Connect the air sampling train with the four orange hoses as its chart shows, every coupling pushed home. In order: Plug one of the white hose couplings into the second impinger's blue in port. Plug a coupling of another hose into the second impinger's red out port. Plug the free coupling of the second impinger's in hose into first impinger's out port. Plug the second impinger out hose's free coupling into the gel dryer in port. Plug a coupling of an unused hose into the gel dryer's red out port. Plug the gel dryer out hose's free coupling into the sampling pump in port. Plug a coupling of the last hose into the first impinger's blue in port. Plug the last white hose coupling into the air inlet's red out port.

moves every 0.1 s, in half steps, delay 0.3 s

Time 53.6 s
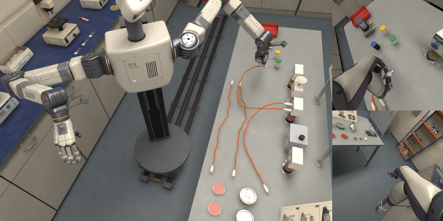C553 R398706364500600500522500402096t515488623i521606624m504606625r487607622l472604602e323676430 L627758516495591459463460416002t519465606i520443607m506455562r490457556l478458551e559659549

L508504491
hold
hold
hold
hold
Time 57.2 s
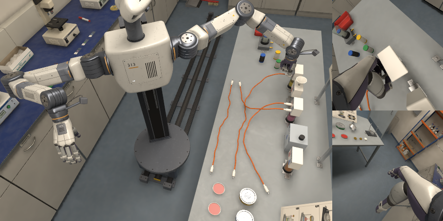C553 R398706364500600500522500402096t515488623i521606624m504606625r487607622l472604602e323676430 L658761499493591459471458414000t517464605i518442608m506455563r490457556l478458551e585672527

hold
Li507527478
Lt508480487i506523483
L509502492498512494500t503492496i502510495
L500504497496524488500t500501500i500499500
L496504501496530488500t500503500i500498500e475496536
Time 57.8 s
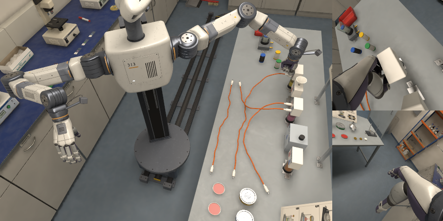C553 R398706364500600500522500402096t515488623i521606624m504606625r487607622l472604602e323676430 L659761499493591459478458412000t512462604i518442609m506455562r490457556l478458551e587673524

L493504503495524491500t500505500i500496499
L489502506497502493500t503507502i500496499m500501505r500501502l500500502
L487502506498478494500t505506502m500501506r500502506l500501503
L485500504498464494500t505502501i500499499m500500506r500501504l501503504
L485500504499460496500t504500500m500501508r500502508l501502507
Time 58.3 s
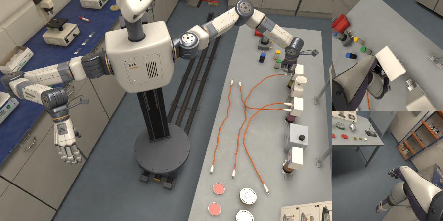C553 R398706364500600500522500402096t515488623i521606624m504606625r487607622l472604602e323676430 L658761499493590457461458418006t511467605i518438608m506455562r490457556l478458551e582671530

L484502505501460502500t502496499i500504498m500501506r500501505l501501505
L479504506503462510500t501497500i500503500r500501504e505500493
L481502505503470513500t500496501i500504501l500500501e507504492
L487500503503478510500t500497501i500504501e507504492
L494500502502488506500i501505500
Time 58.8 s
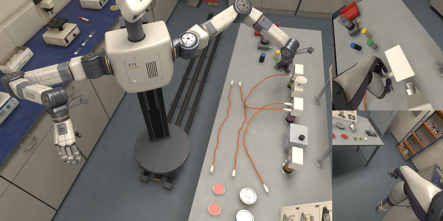C553 R398706364500600500522500402096t515488623i521606624m504606625r487607622l472604602e323676430 L655761500508590457483459411008t517470606i518436607m506457573r490460565l479461559e581669531

Lt500498500i501505500
L500500500t500498500i501505500
Lt500502500i500505500
L506500498t500499498i500503498
L512498493t501492495i501508495m500500498r500499498l500500498
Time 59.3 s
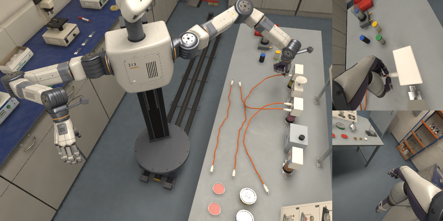C553 R398706364500600500522500402096t515488623i521606624m504606625r487607622l472604602e323676430 L653762501508591460501460408001t517465607i519443608m506457574r490460566l479461559e582670529

L517498489t502487493i503511493m500500497r500500497l501500497
L518496488t503486493i503513492m500500497
L523498487t505485492i503514491m500500497r500500497l501499497
L527498486t505485492i503515491m500500497r500500497
L530500483t506485492i503515490m500500497l500500498
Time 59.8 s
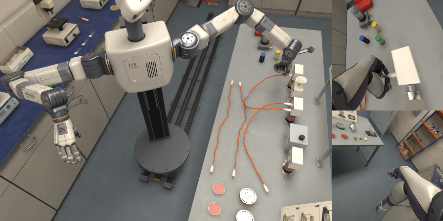C553 R398706364500600500522500402096t515488623i521606624m504606625r487607622l472604602e323676430 L654761500508591460501460408000t514464605i519446607m506457571r490460563l479461557e584670528

L532500479m500500497r500500497l500500498
Li503517489m500500497l500500498
L525502480
Lm500500497r499499498l500499498
hold
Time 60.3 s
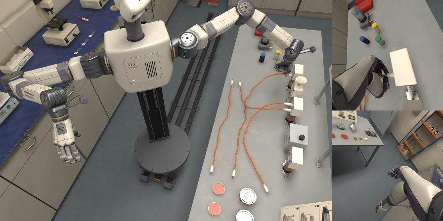C553 R398706364500600500522500402096t515488623i521606624m504606625r487607622l472604602e323676430 L656761500508592461502460408000t512460604i519444608m506457567r491460559l479460554e585671526

hold
L516500487t507488493i503516490m500499500
L508502491t506496497i501507495m500500504r500500502l500500502
L502502496t505507501i499496499m500500509r500501506l501501506
L496502501t505511503i499491500m500500509r500501505l500501504
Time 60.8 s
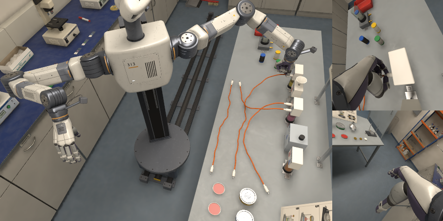C553 R397706364500600500522500402096t515488623i521606624m504606625r487607622l472604602e323676430 L656761500509592461502460408000t512460604i519444608m506457564r490459557l478459552e585671526

L494502502t506512504i499490501
L491500505t504509502i499492501r500500502l500500502
L490486503t500504500m500500501r500500502
L486472498t499501499i500499500m500500501r500500502
L473464470501506502500t499499499r500500502l500500502e487488516
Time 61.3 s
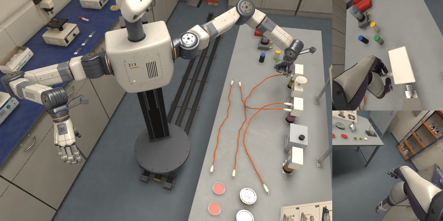C553 R398706364500600500522500402096t515488623i521606624m504606625r487607622l472604602e323676430 L655761499509591460501460409011t518471607i518435608m506456573r490460562l478460556e584670528

L460464440503510500500e490488510
L451472411504520499500e500488497
L448484400507526499500l501501501e510492484
L449492392507532499500e517498476
L451498391507536499500e522506470
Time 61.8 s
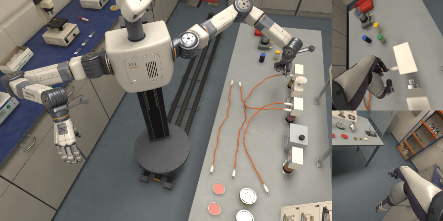C553 R398706364500600500522500402096t515488623i521606624m504606625r487607622l472604602e323676430 L649755493507592461497461408013t518473606i518433608m506456574r490460565l478460559e581667530

L452500392509538498500
L454502391509540498500
L456502394509540495500
L460502399509540495500
L461504400508540494500
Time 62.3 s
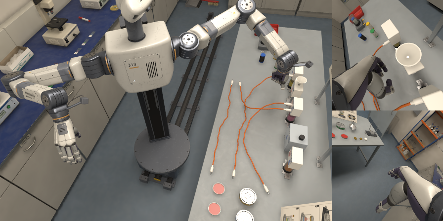C553 R398706364500600500522500402096t515488623i521606624m504606625r487607622l472604602e323676430 L636753467498594467470468410013t518473606i518433608m506456574r490460566l479461560e587668522

L464502404506540495500
L464504404506542495500
L466502407508540494500
L465504405507540492500
L466504407507540492500
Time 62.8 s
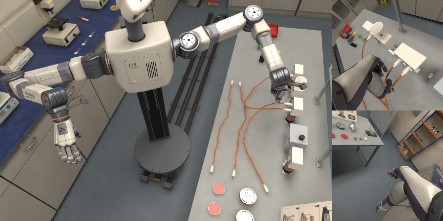C553 R398706364500600500522500402096t515488623i521606624m504606625r487607622l472604602e323676430 L627754445492596474443475422013t518473606i518433608m506456574r490460566l479461560e593671511

L465506405504540492500
L465506402504540492500
L465506402502540490500
L465508402502542490500
L463512399502542490500e504524425
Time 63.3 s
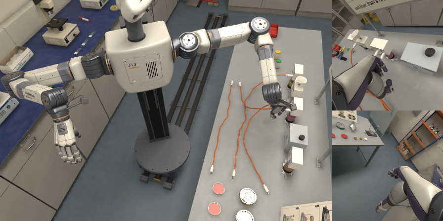C553 R398706364500600500522500402096t515488623i521606624m504606625r487607622l472604602e323676430 L619755423491598483419483444013t518473606i518433608m506456574r490460566l479461560e598678496

L461514398502540490500e499526419
L459516394501540489500e495526417
L456520394500538490500
L456522391500536490500
L456524391499534493500
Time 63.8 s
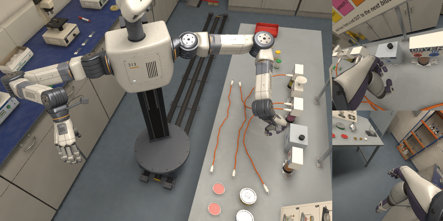C553 R398706364500600500522500402096t515488623i521606624m504606625r487607622l472604602e323676430 L610757399494599488404491475013t518473606i518433608m506456574r490460566l479461560e599685478

L458530393499532493500
L462534395498528494500
L466540397498518494500
L475546402497508497500
L490548423
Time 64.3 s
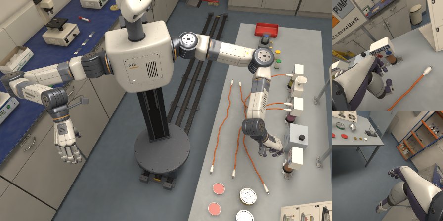C553 R398706364500600500522500402096t515488623i521606624m504606625r487607622l472604602e323676430 L599763370498600490400498507013t518473606i518433608m506456574r490460566l479461560e593694453

L506544449
L511530476
L508514491
L504504499500500500500
hold
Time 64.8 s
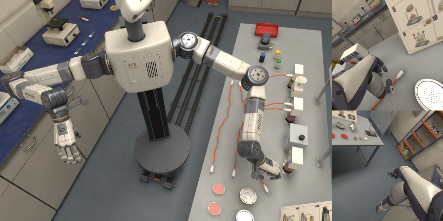C553 R398706364500600500522500402096t515488623i521606624m504606625r487607622l472604602e323676430 L595773352499599490401500513013t518473606i518433608m506456574r490460566l479461560e586700439

hold
hold
L499506493
L497514484
L494530477500502500500
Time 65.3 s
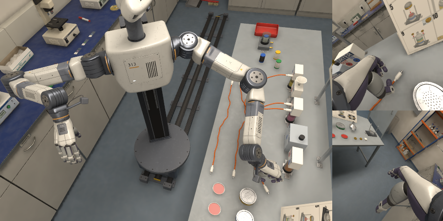C553 R398706364500600500522500402096t515488623i521606624m504606625r487607622l472604602e323676430 L597775351499599490401500513013t518473606i518433608m506456574r490460566l479461560e585701437

L494544474498504501500
L498548481
L500542490t500495500i501506499
L500526497
L500512500i500505500
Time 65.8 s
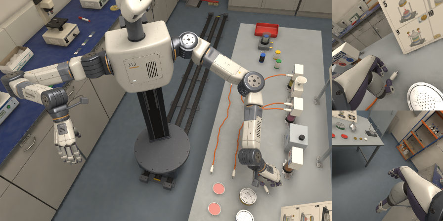C553 R398706364500600500522500402096t515488623i521606624m504606625r487607622l472604602e323676430 L596781346498599490401500515013t518473606i518433608m506456574r490460566l479461560e580705433

Li500505500
Lt500503500i499500500
Lt500498498i501505498m500500499r500499499l500500499
Lt501491495i502509495m500500497r500500497l500500497
Lt501486493i503513492l501500497
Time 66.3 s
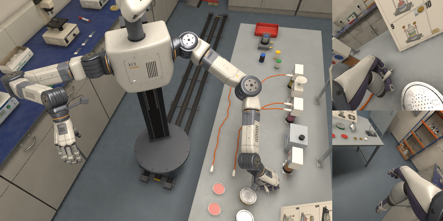C553 R398706364500600500522500402096t515488623i521606624m504606625r487607622l472604602e323676430 L596786345498599489401500515006t518468606i518439608m506456574r490460566l479461560e579707432

Li502511494m500500497r500500497
Lt502487495i502513494m500500497r500500497l501499497
Lm500500497
Lt503487495m500500497r500500497l500500498
Li503513493m500500497r500499497l500500498
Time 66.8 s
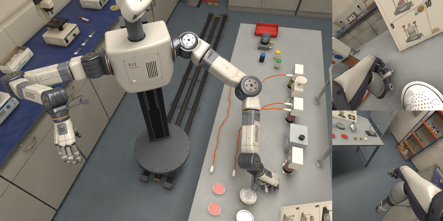C553 R398706364500600500522500402096t515488623i521606624m504606625r487607622l472604602e323676430 L596786346498599489401500515002t517466604i519442606m506456571r490460562l479461557e579707432

hold
Lt502486493m500500497r500499498l500499498
hold
L496494501500498500500
L490480503500496500500m500499498r499499499l500499499
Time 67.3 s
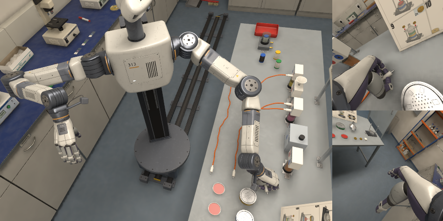C553 R398706364500600500522500402096t515488623i521606624m504606625r487607622l472604602e323676430 L596786346498599489401500515002t517466606i518443607m507456566r490459558l479460553e579707432

L483466508501488504500
L479458512502476509500
L477456516502466512500r500499499l500499499
L477458516500462513500
L481460518498460514500
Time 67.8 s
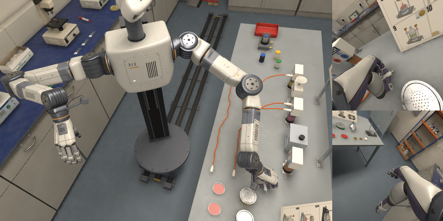C553 R398706364500600500522500402096t515488623i521606624m504606625r487607622l472604602e323676430 L593782347497599489400498510002t517466606i518443607m507455563r490458557l478459552e580706432

L481464521498460514500
L482466522498460514500
L482470522496460514500
L485470523496460514500
L487472526496460514500
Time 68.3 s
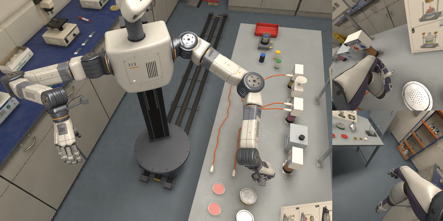C553 R398706364500600500522500402096t515488623i521606624m504606625r487607622l472604602e323676430 L587771351490598486404486474002t517466606i519443607m507455563r490458556l478458551e581702432

L490474529494460512500
L489476532492460512500
L491478533492460512500
L494480538492460512500
L498484540490460510500
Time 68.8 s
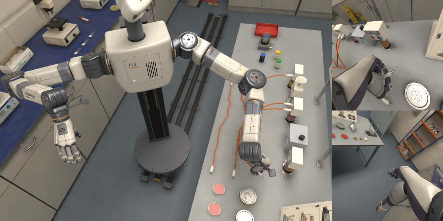C553 R398706364500600500522500402096t515488623i521606624m504606625r487607622l472604602e323676430 L584765357486596477418476448002t517466606i519443607m507455563r490458556l478458551e583701435

L501486543490460510500t504486493r500499500
L500486548489460509500
L497482551489460509500
L499484550491468505500
L508490545495480504500
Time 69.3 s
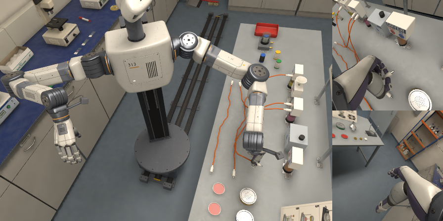C553 R398706364500600500522500402096t515488623i521606624m504606625r487607622l472604602e323676430 L584760367488592463445463425002t517466606i519443607m507455563r490457556l478458551e589701445

L512498531498492501500
L510502515
L505504503
hold
hold
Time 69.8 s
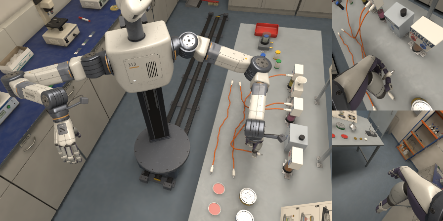C553 R398706364500600500522500402096t515488623i521606624m504606625r487607622l472604602e323676430 L585758376492590457459458419002t517466606i519443607m507455563r490457556l478458551e593699454

hold
L532504489499498498500
L567508477496496495500
L590512471
L589514470
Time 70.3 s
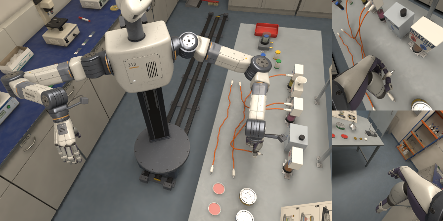C553 R398706364500600500522500402096t515488623i521606624m504606625r487607622l472604602e323676430 L586758376492590457459458419002t517466606i519443607m507455563r490457556l478458551e593699455

L572510475
L550506483
L527502492
hold
hold
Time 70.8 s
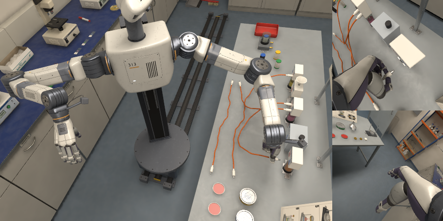C553 R398706364500600500522500402096t515488623i521606624m504606625r487607622l472604602e323676430 L605761369495590456459458419002t517466606i519443607m507455563r490457556l478458551e592699451

hold
L515500496
L527500492503498500500
L532500489
L528500490
L522500492
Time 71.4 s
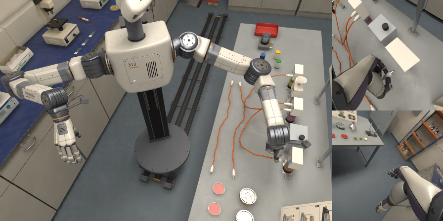C553 R398706364500600500522500402096t515488623i521606624m504606625r487607622l472604602e323676430 L608761368495590456459458419002t517466606i519443607m507455563r490457556l478458551e591699450

L518498493
hold
Lt505486492
hold
hold
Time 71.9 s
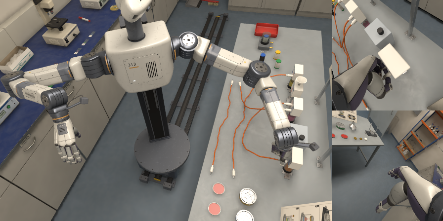C553 R398706364500600500522500402096t515488623i521606624m504606625r487607622l472604602e323676430 L613761366495590457460459418002t517466606i519443607m507455563r490457556l478458551e590699446

hold
hold
L512498496500492503500t504479487i504519487
L515498493499486506500t505474482i506523482
L521498491501482507500i506524482
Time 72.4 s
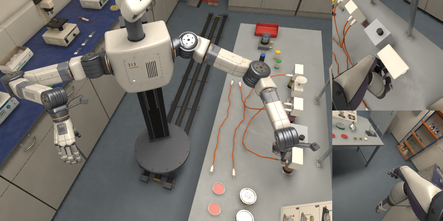C553 R398706364500600500522500402096t515488623i521606624m504606625r487607622l472604602e323676430 L614761366495590457460459418002t518466606i519443607m507455563r490457556l478458551e590699446

L522498490502482509500t506473482i506526481
L527498489503482507500t504474482i506526480
L528498487502482506500t505475483
L527498489501488504500
hold
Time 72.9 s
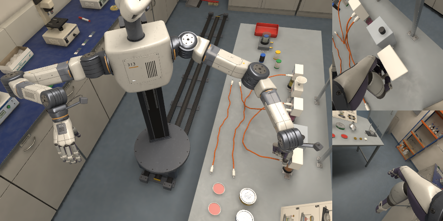C553 R398706364500600500522500402096t515488623i521606624m504606625r487607622l472604602e323676430 L614761365495590457470458414000t517464604i518442607m507455563r490457556l478458551e588699442

hold
hold
hold
hold
L518496493498498501500
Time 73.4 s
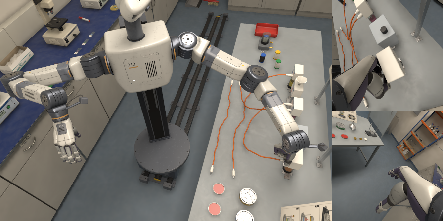C553 R398706364500600500522500402096t515488623i521606624m504606625r487607622l472604602e323676430 L616761365496591458479458412000t513461603i518440609m507455563r490457556l478458551e586699438

hold
L512498498497510497500
L502500506497526490500
L493502511496532485500i507529477
L490504513496530488500t505482488i505523484
L492502512498520494500t500493497i502509496
Lt497500499i500499500
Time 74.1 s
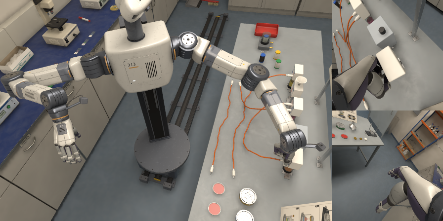C553 R398706364500600500522500402096t515488623i521606624m504606625r487607622l472604602e323676430 L615761365496590457469458415000t515462604i518440609m507455563r490457556l478458551e587699441

Lt497501499i499496500
L494502505t497503499i499494499
Lt499508501i499493499m500501505r500502503l501502502
Lt501510502i499495499m500502507r500503504l500501503
Lt502508502m500501509r500502507l501502506
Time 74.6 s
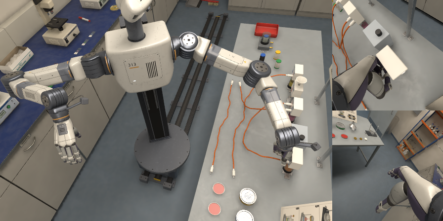C553 R398706364500600500522500402096t515488623i521606624m504606625r487607622l472604602e323676430 L614761366494590456458458419004t515465604i518437609m507455563r490457556l478458551e590699446

Lt502502501i500501500l500501503
Li500501500m500499504r500501503l501502503
L500498500t501498500r500500502l501501503
L498486507r500500502
L493476513502502499500r500500502
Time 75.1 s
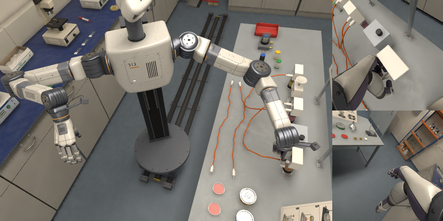C553 R398706364500600500522500402096t515488623i521606624m504606625r487607622l472604602e323676430 L614761366494590457458458419015t517474606i517433608m507457572r490460563l478460556e590699447

L471470521505514496500m500500501
L448474521509526495500r500500501l500500501
L434488517513532494500
L429502508515536493500
L433512503514538492500
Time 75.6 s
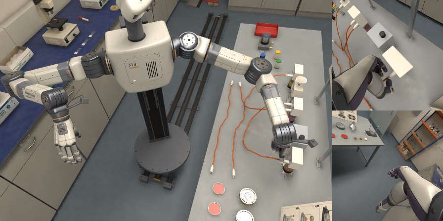C553 R398706364500600500522500402096t515488623i521606624m504606625r487607622l472604602e323676430 L609756370493591460451462422013t517473606i517433608m507456574r490460566l479461559e592697451

L439514500514538492500
L440516499512536490500
L442514498512536490500
L442514495511536488500
L442512495510536487500
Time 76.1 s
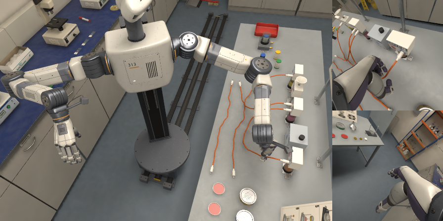C553 R398706364500600500522500402096t515488623i521606624m504606625r487607622l472604602e323676430 L595758372489595472429473435013t517473606i517433608m507456574r490460566l479461560e592698450

L441514494510538487500
L439512495509538485500
L438516496509536485500
L433520497506536485500
L430532499506536485500
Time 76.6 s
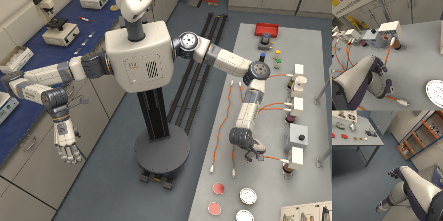C553 R398706364500600500522500402096t515488623i521606624m504606625r487607622l472604602e323676430 L581762371493598484410487458013t517473606i517433608m507456574r490460566l479461560e589700445

L430542502504534486500
L444552504504522492500
L466550502500510497500
L486536501
L496518501
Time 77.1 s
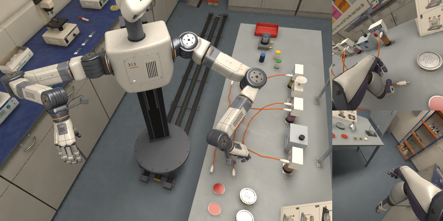C553 R398706364500600500522500402096t515488623i521606624m504606625r487607622l472604602e323676430 L564770371502599490401500487013t517473606i517433608m507456574r490460566l479461560e584705439

hold
hold
L502500499
hold
hold
L501504494
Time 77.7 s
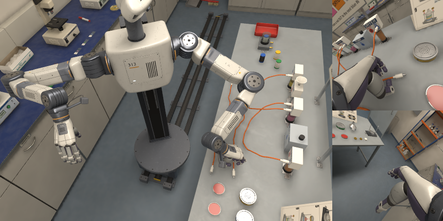C553 R398706364500600500522500402096t515488623i521606624m504606625r487607622l472604602e323676430 L562775371502599489401500488013t517473606i517433608m507456574r490460566l479461560e583707438

L501508492
L502518483
L504526479500502500500
L505538478500504500500
L503542482500504500500
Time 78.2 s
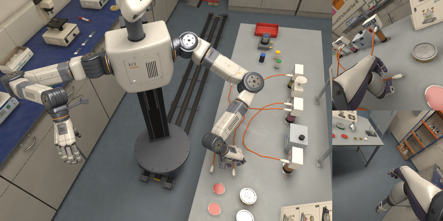C553 R398706364500600500522500402096t515488623i521606624m504606625r487607622l472604602e323676430 L562776370501599489401500488013t517473606i517433608m507456574r490460566l479461560e582708437

L501540492
L499528496t500495500i501505500
L500518500
Li500505500
Li500505500
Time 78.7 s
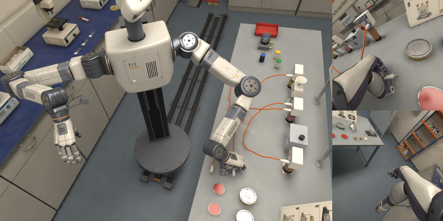C553 R398706364500600500522500402096t515488623i521606624m504606625r487607622l472604602e323676430 L563784366501599490400500490013t517473606i517433608m507456574r490460566l479461560e579710435

Lt500499500i500505500
Lt500498500i501505500
Lt500499499i500502499
Lt501493496i501506496m500500497r500500498l500499498
Lt501488493i502511492r500500497l501500497
